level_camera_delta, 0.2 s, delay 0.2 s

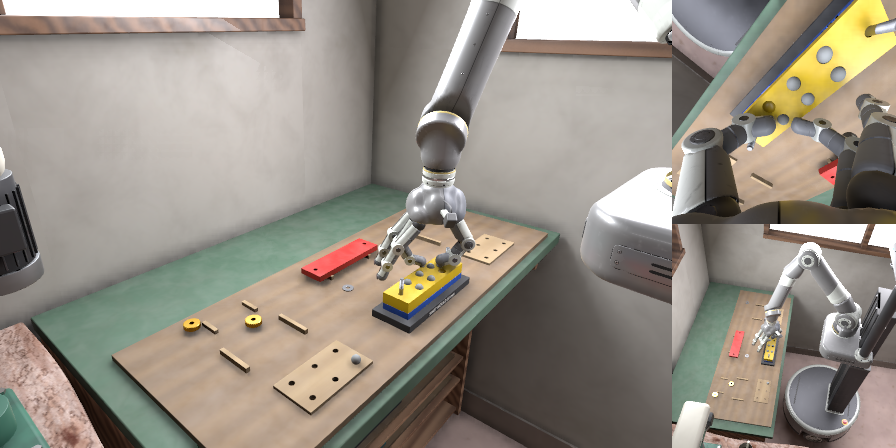R 191 448 816, 0 100 0, -100 0 -2, 18, tips 0 -22 157, 30 101 173, 0 19 159, -30 100 174. Base. Camera 516, 0 40 92, 100 0 0

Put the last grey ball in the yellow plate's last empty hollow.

R491474487500500500502t500500501i500522485m500501500r500520487 B500500500
